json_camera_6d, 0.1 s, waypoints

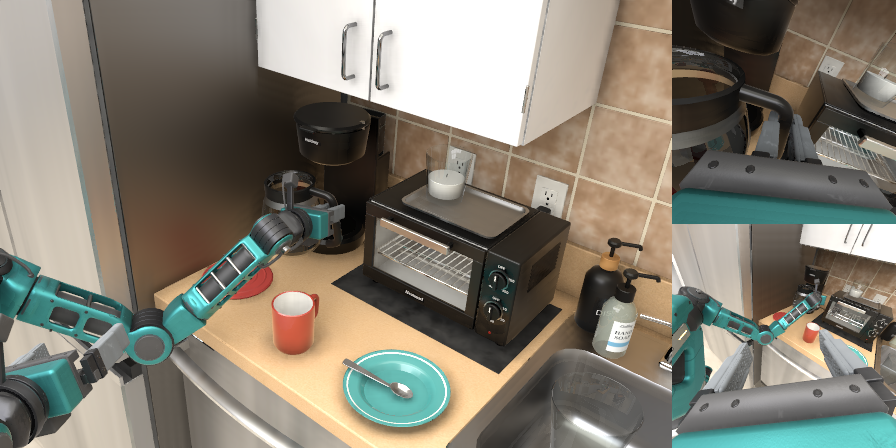R -304 147 771, 10 -26 96, 95 -26 -17, 94. L -4 -27 1360, 54 -22 81, 84 16 -52, 18. Camera 838, 3 -87 -50
{"right": {"position": [-0.304, 0.147, 0.771], "rotation": [-0.293, -0.930, -0.223, 0.951, -0.258, -0.173], "gripper": 0.094}, "left": {"position": [-0.004, -0.027, 1.360], "rotation": [0.015, -0.963, -0.271, 0.841, 0.158, -0.517], "gripper": 0.018}}

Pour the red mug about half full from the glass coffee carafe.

{"right": {"position": [-0.305, 0.147, 0.770], "rotation": [-0.294, -0.929, -0.224, 0.950, -0.259, -0.174], "gripper": 0.094}, "left": {"position": [-0.007, -0.041, 1.317], "rotation": [-0.059, -0.970, -0.236, 0.839, 0.080, -0.538], "gripper": 0.000}}
